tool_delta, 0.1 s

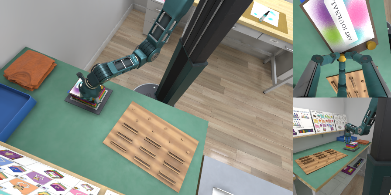R -170 766 348, -1 100 0, 98 1 21, 15, tips 0 -16 152, 14 8 152, -14 8 151. Base. Camera 863, 14 89 44, 99 -15 0

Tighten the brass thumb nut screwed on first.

R500500500500500513485t500517491i479488487m519489488 B500500500
